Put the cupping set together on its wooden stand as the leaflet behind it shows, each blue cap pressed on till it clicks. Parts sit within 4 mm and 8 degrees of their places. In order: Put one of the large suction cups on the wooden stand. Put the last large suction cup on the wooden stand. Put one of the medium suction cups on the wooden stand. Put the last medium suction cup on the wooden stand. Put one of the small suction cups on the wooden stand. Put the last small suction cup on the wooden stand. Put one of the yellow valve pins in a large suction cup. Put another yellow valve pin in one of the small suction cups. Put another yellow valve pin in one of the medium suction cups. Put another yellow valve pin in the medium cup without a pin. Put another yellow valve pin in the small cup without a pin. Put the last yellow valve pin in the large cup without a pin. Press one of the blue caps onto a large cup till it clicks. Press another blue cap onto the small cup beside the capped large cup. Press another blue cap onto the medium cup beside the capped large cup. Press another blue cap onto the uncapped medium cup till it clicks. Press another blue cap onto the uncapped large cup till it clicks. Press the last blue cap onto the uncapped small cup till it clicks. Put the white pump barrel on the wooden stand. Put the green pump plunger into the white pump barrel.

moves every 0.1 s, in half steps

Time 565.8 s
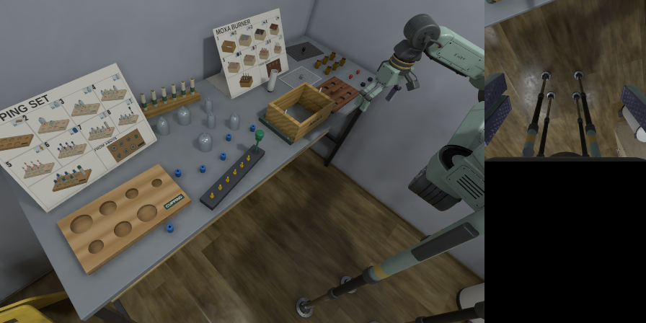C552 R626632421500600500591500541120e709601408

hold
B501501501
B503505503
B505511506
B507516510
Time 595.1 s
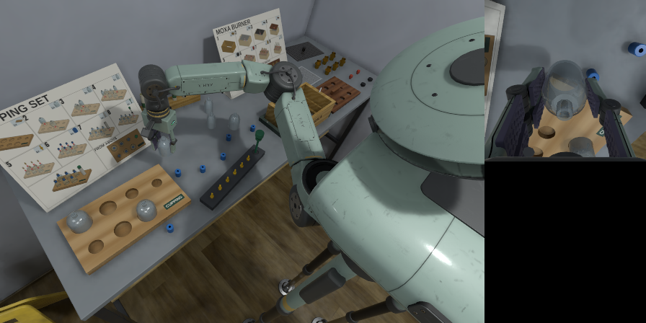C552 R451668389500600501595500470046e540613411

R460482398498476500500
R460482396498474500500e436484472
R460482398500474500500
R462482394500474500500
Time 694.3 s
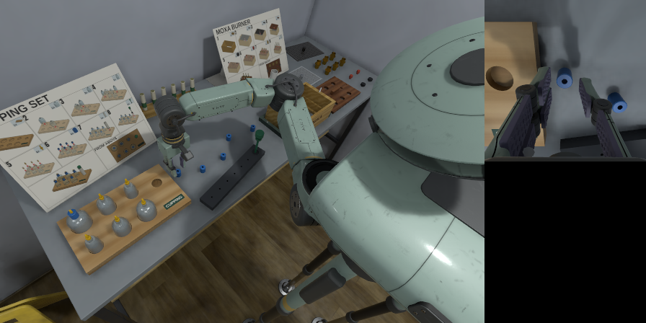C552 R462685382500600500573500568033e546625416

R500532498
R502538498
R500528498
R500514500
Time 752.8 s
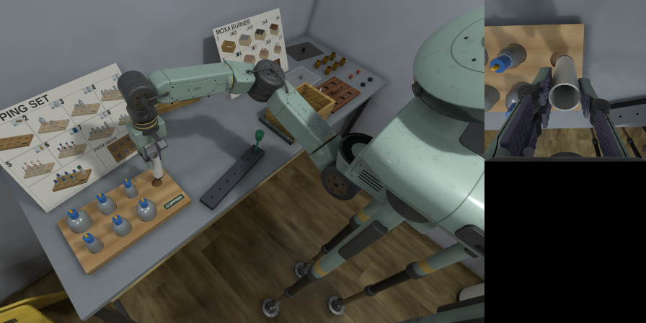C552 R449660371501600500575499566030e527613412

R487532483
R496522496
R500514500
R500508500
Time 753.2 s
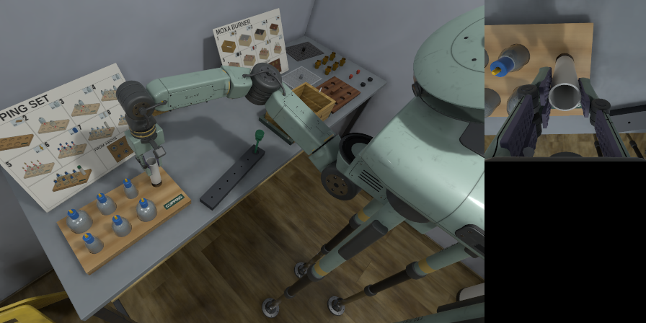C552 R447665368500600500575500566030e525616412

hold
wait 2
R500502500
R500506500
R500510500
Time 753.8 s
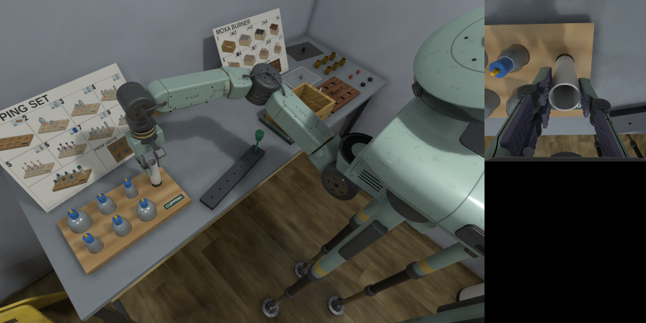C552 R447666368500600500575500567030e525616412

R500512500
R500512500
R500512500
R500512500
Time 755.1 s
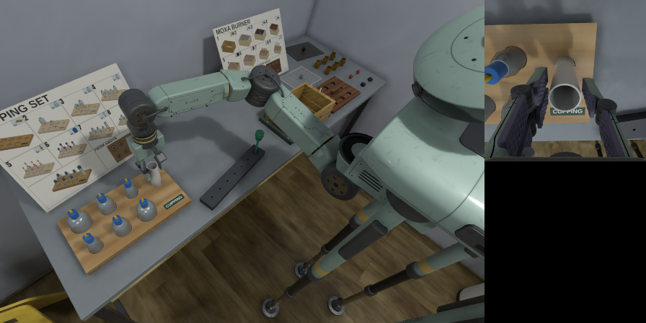C552 R447670368500600500575500566041e525618413

R500488500
R500470500
R504446502
R512424506
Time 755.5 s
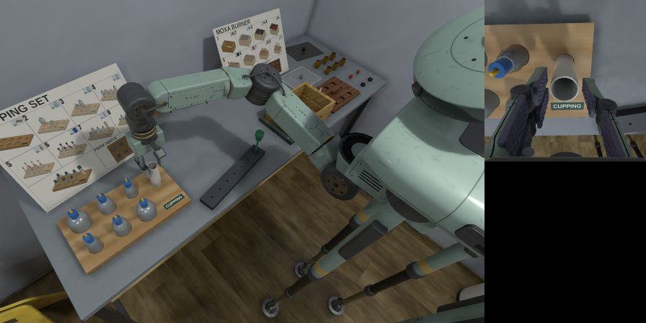C552 R447666368500600500575500566041e526615412

R533424517500500500506
R561440530
R584466543e576474553
R596484548
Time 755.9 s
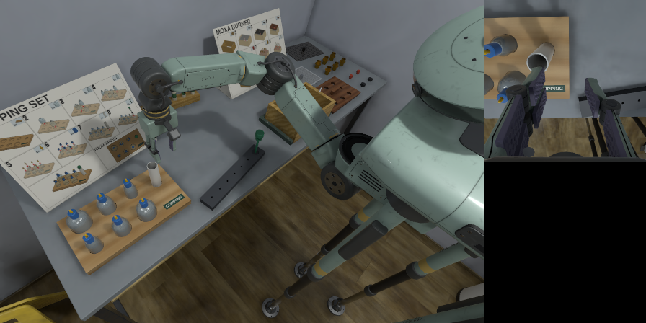C552 R459652374499600500575500567047e536608418

R600496548
R602500550
R604500550
R604500550
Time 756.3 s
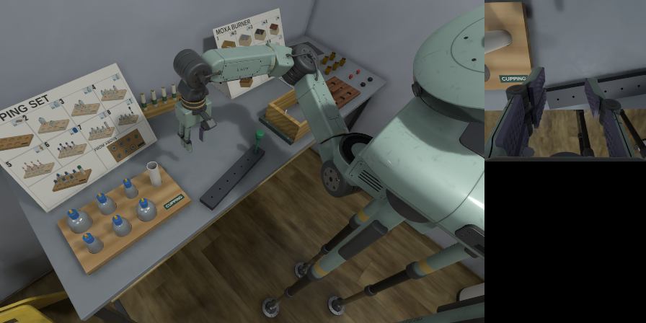C552 R481651385499600500575501566047e557608430

R602502550
R600502550
R600500550
R604500550
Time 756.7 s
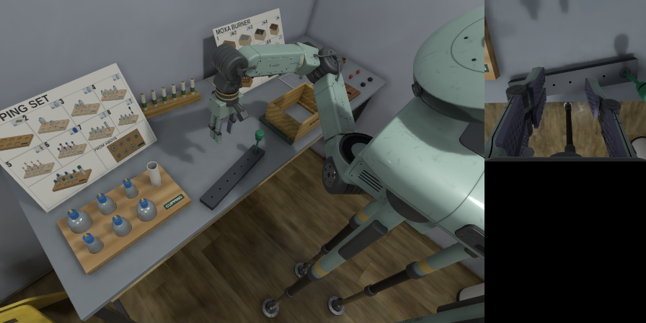C552 R502651395499600500575501567047e579611437

R604500550e613522511
R604500552e624508497
R598508548e623500485
R584522539e605508482
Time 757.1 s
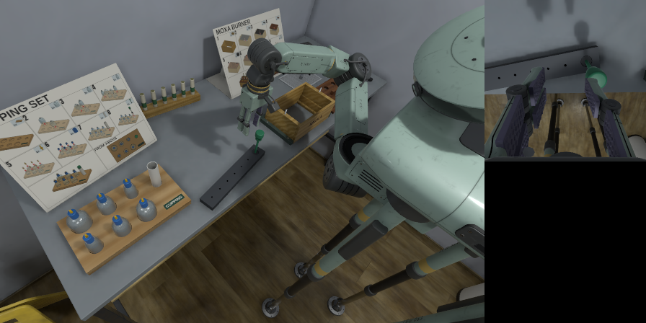C552 R524651406499600500575501566047e605614437

R561532530e581502479
R533536517e551492482
R512526506
hold
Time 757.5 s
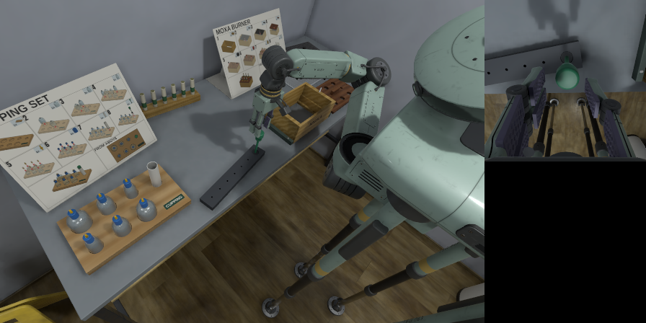C552 R532657409499600500575500567047e617614434

hold
R500500500
hold
R500508502
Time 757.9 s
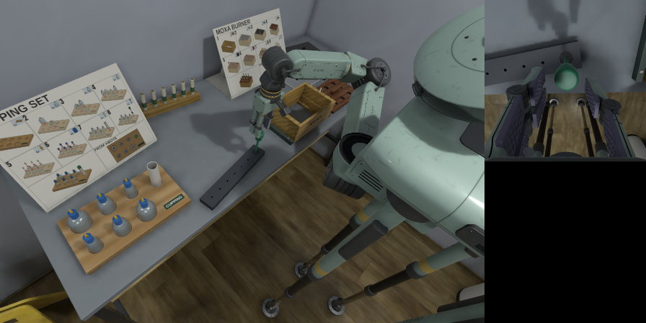C552 R532658410500600500575500567047e617615434

R502522502
R502530502
R500528502
R500518500
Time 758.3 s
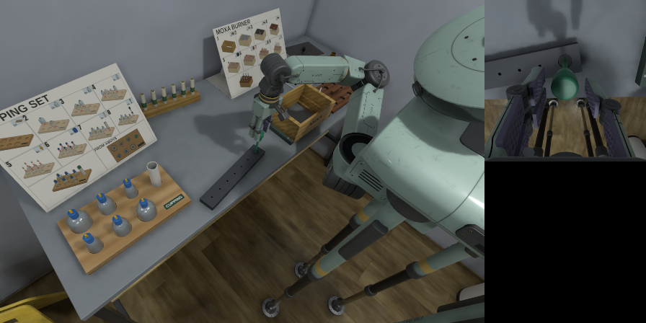C552 R532664410500600500575500566047e618617435

R500508500
hold
R500500500
hold
R500500500500500500478
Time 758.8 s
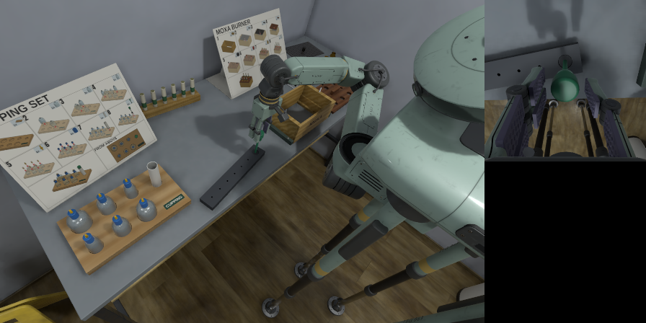C552 R532664410500600500575500566046e618618435

hold
R500500500
hold
hold
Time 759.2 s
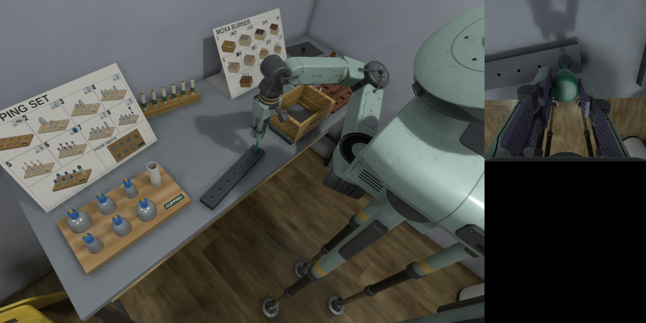C552 R532664410500600500575500566030e618618435

hold
R500500500500500500492
hold
R500488500
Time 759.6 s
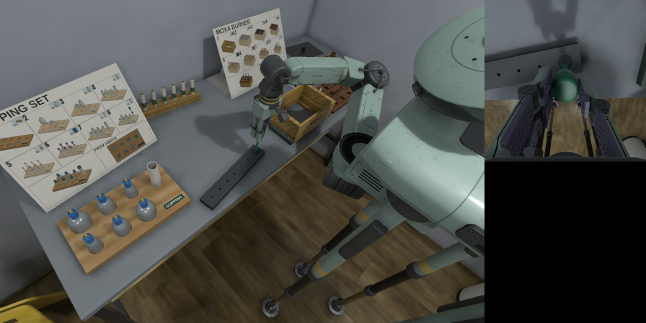C552 R533664410500600500575500566030e618618435

R500470500500500500504
R490446494
R473428487
R451424476e438442495
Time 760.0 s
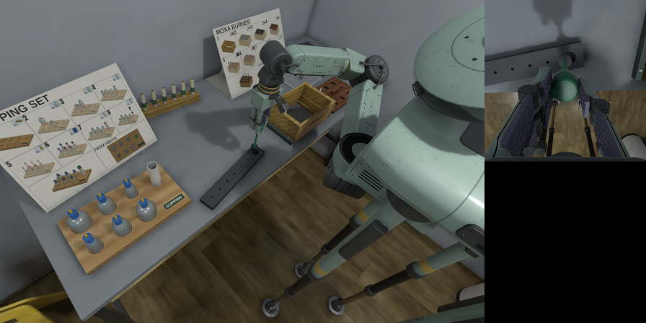C552 R529651408500600500575500566030e615613434

R426438465e416440495
R410456458e400446494
R404468454e386472501
R402472452e380492501
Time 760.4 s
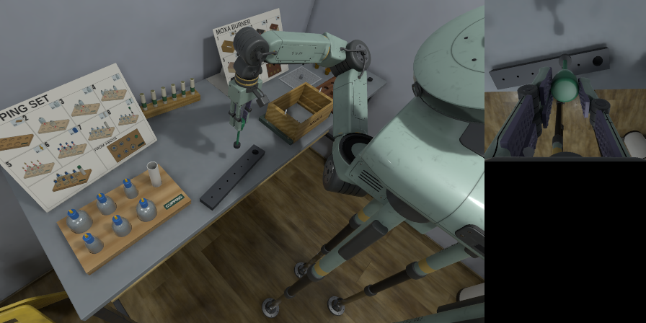C552 R510642399501600500575500566030e594602434

R402474452
R402474452
R404474454e387500479
R404474454e389508475
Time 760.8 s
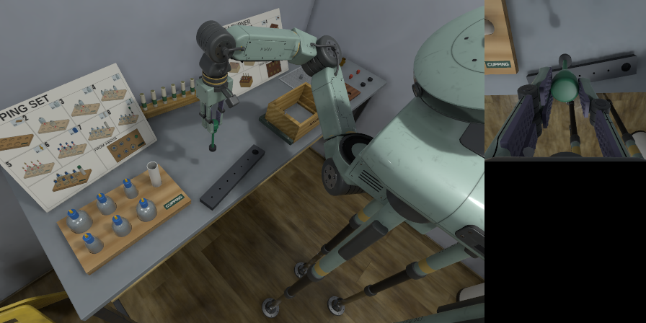C552 R489636389501600500575500567030e568600430

R402476454
R402474454
R404474452
R404474454
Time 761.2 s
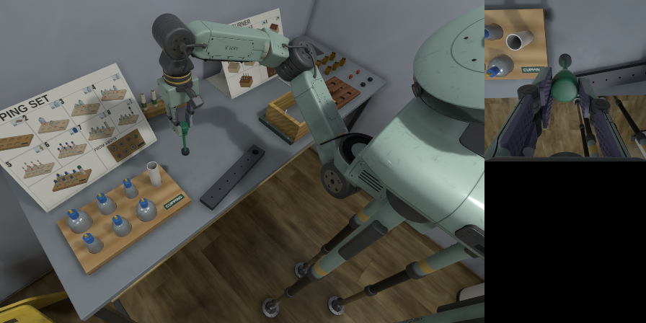C552 R468631379501600500575499567030e546598419

R404474454
R408484458
R420500463
R441514474
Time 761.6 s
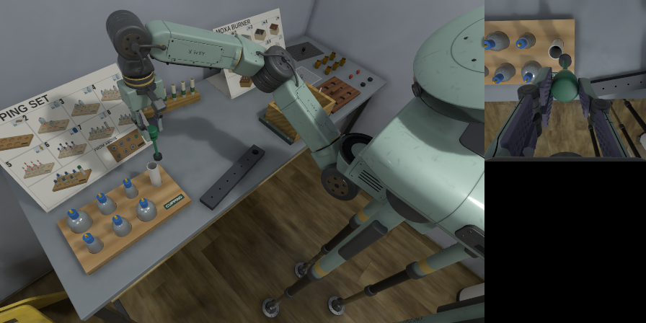C552 R452628371501600500575499566030e529598404

R465526485
R486528497
R496520500
R500510502
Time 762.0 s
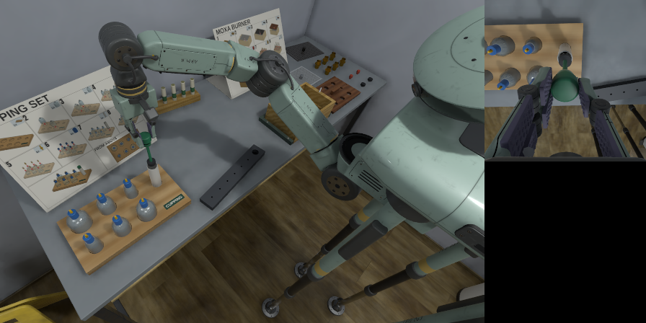C552 R447633369500600500575500566030e526600402

hold
hold
R500500500
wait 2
R500502500
R500506500
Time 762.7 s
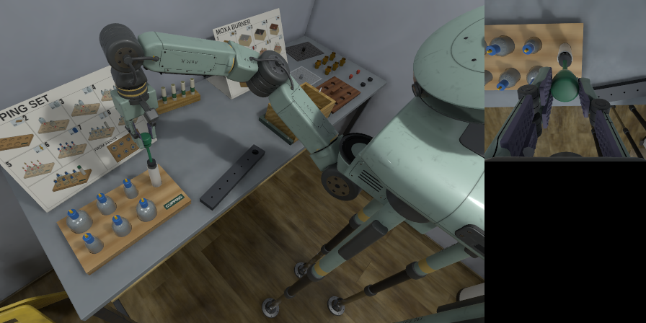C552 R447634369500600500575500567030e526601402

R500510500
R500510500
R500510502
R500510500
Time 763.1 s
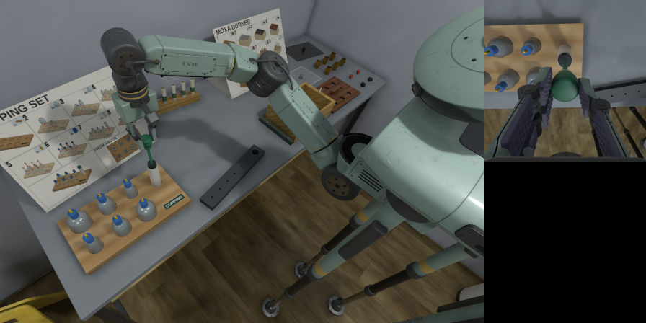C552 R447636369500600500575500566030e526602403

R500510500
R500510500
R500508500
hold
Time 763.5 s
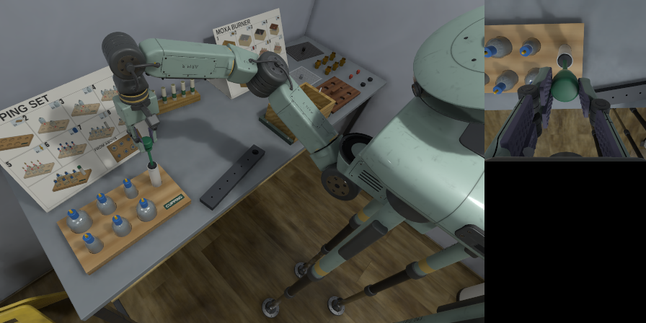C552 R447638369500600500575500566030e526602404

hold
hold
R500514500
R500532500
R500544500
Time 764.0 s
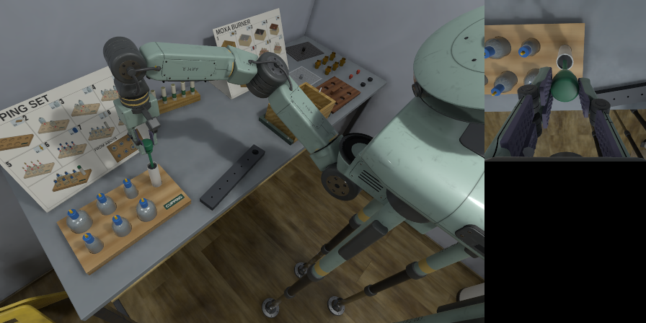C552 R447641369500600500575500567030e526604405

R500548500
R500550500
R500550500
R500550500
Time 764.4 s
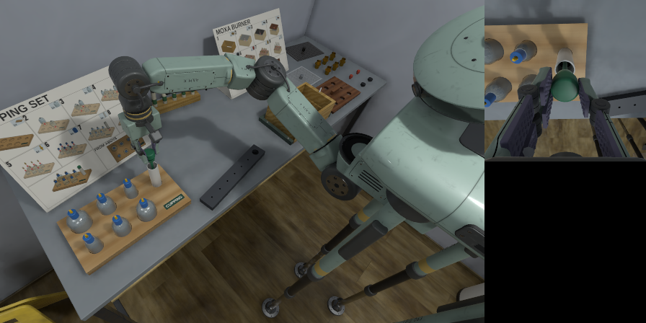C552 R447652369500600500575500567030e526608408

R500546500
R500538500
R500528500
R500514500
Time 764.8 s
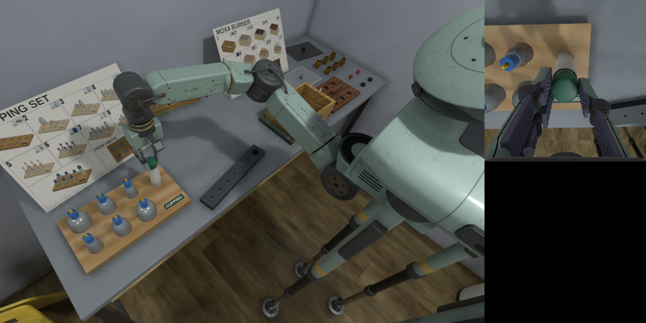C552 R447660368500600500575500566030e526612410

hold
hold
hold
R500500500500500500510
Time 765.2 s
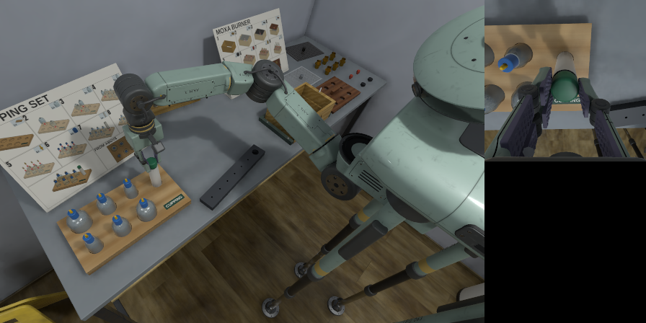C552 R447661368500600500575500566030e526612410

hold
hold
hold
R500490500
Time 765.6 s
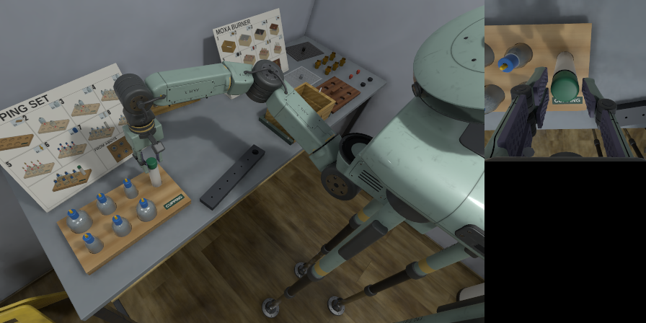C552 R447660369500600500575500566040e526612410

R500472500e502480492
R506446500
R518426499
R540426496500500500530
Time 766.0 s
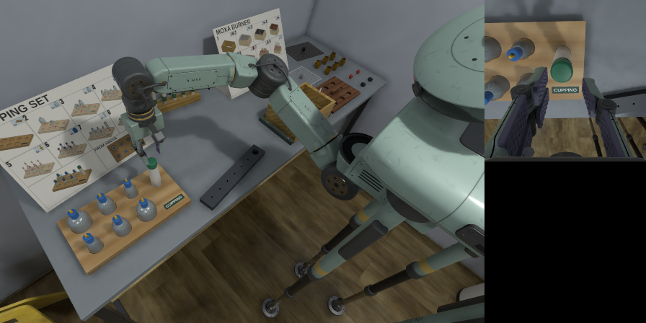C552 R449648368500600500575500566040e527607409

R568442491
R584464491
R584482493
R572492493e535508535
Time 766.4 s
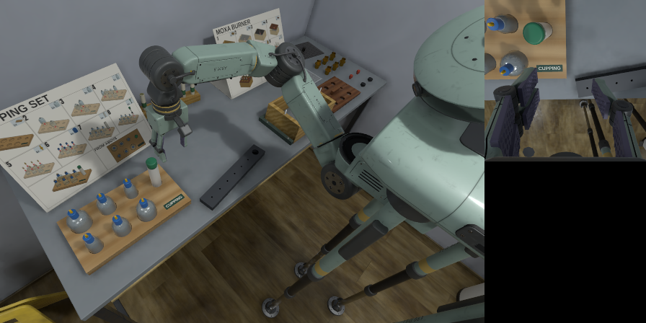C552 R466641367499600501575500567067e538601415

R550496494e515522525
R528500497
hold
hold
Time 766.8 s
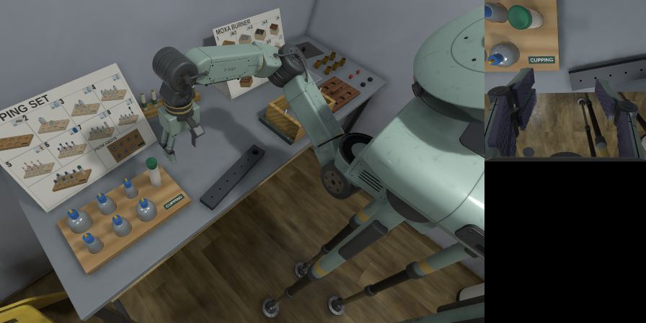C552 R472641366499600500575500567070e541603419

hold
hold
R502500500
hold
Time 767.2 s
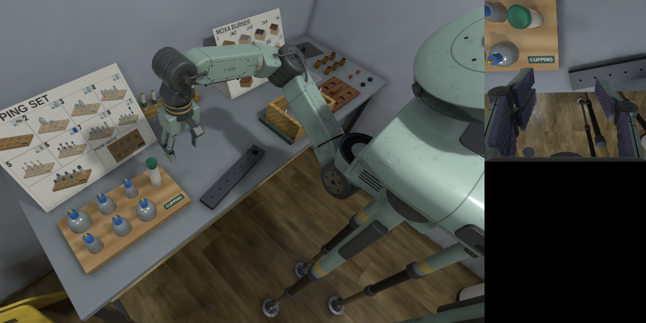C552 R472641366500600500575500567070e541603419

R500500500
hold
hold
hold
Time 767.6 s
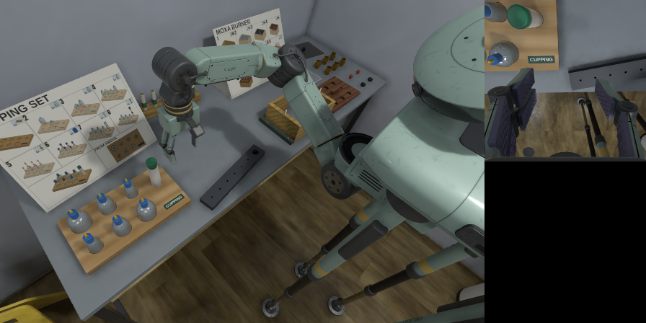C552 R472641366500600500575500567070e541603419

done
